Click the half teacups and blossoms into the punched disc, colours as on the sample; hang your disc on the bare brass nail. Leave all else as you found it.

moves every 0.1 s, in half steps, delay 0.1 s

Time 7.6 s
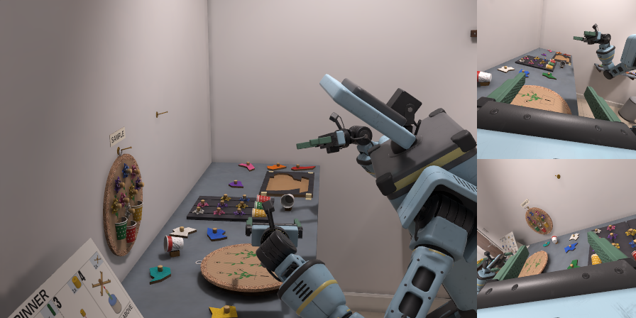C516 R556617709405506469473532591110e656674724 L521638587503506600600504496110e571672489

hold
hold
hold
hold
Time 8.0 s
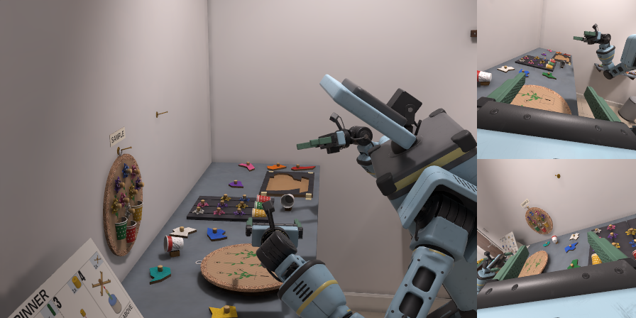C516 R556617709405507469473532591110e656674723 L521638587503506600600504496110e571672488

R488508513502502494460 L499494483496498499500
R474520530504502487460 L496486465492494498500
R462530543509504478460 L494478444486490498500
R455536551511506470468 L493474427480486496500
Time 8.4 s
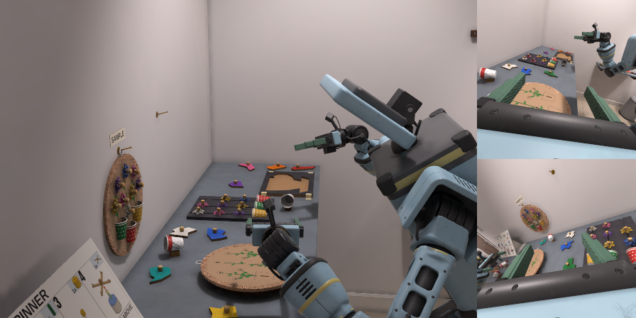C516 R552620713405514470476532592083e656671726 L520636582500510599600502499110e572670485

R455540553512508466500 L491470418475482494500
R458540550512508466500 L491472418473480494500
R463538547512508466500 L493472420473480494500
R465536546512508466500 L493472420473480494500
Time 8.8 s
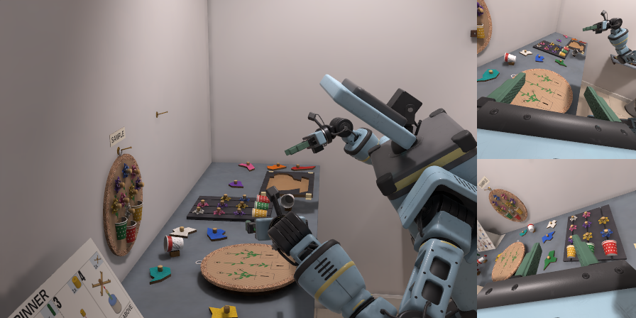C516 R542628724411539478488527595058e653657736 L518630564487529595599500513110e577655472

R468536545512508466500 L491472420473480494500
R468538545512508466500 L491472418473480494500
R468540543512508466500 L493470419475482494500
R469540541512508466500 L493472420479484494500
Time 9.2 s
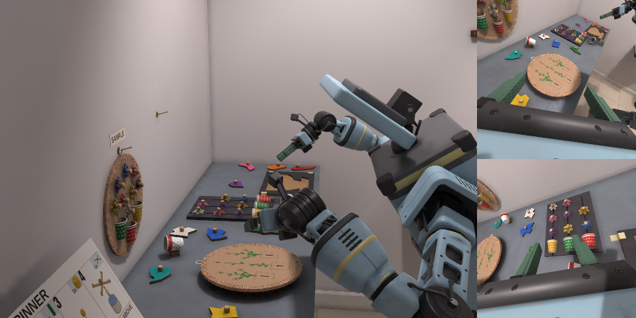C516 R535637734423563487500520598058e648638743 L517624546476548584596499528110e584638462

R470542543512506466500 L494478438485490495500
R473548542512506466500 L498486460490494497500
R471554541512508466500 L498494480
R473562542512508468500
